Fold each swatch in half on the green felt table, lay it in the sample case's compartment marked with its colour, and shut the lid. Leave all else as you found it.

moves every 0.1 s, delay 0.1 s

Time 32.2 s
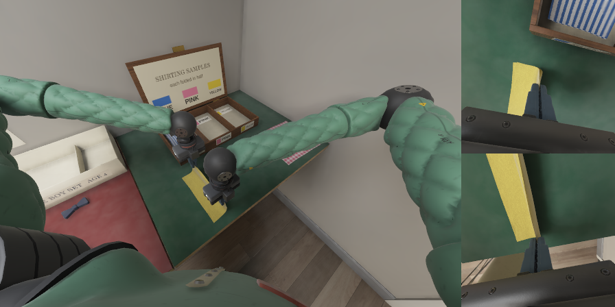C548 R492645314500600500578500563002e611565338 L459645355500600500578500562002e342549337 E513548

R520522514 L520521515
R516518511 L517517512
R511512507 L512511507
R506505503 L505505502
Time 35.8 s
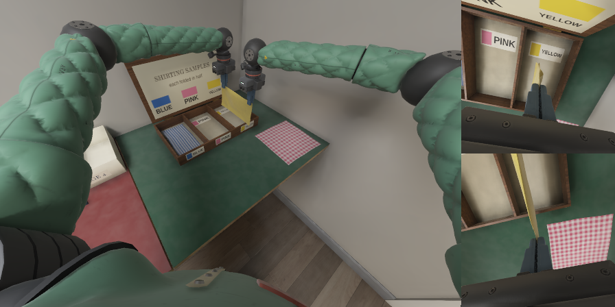C549 R520610426500600499580500560002e610544337 L488610467500600499579501561002e405537371 E513548

R510500544501509500500 L510500545
R509501539501510500500 L510501539
R507500530501509500500 L508500529
R504499519501506500500 L505499518
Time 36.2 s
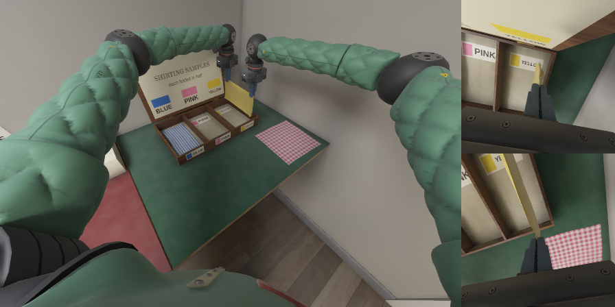C549 R523611443500600499587501549002e600546341 L491611485500600499579501562002e425543375 E513548

R502498508 L502498507
hold
hold
L500498498
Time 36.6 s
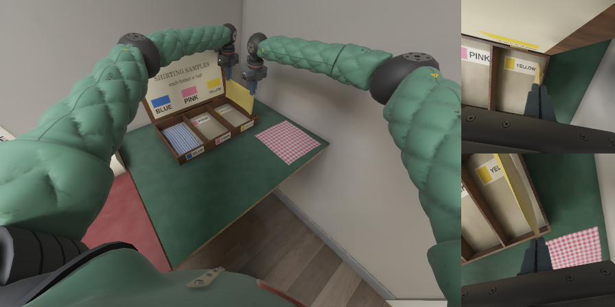C549 R524611446500600500588500547002e598546342 L492611487500600500579500562002e428544375 E513548

R501499499500501500500
hold
hold
R500499498 L500499498
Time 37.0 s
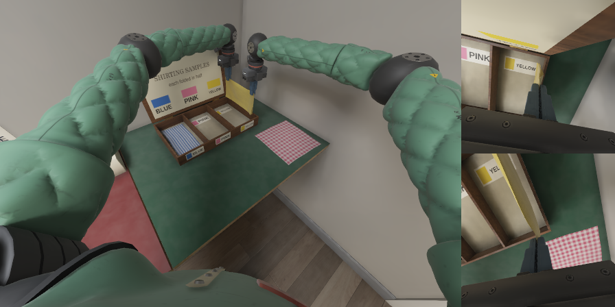C549 R524611446500600500589500546002e598546342 L492611487500600500579500561002e428544375 E513548

R500503498500499500500 L500503498
R500510498 L500510498
R500521498 L500521498e524520501
R499530497500499500500 L498529497
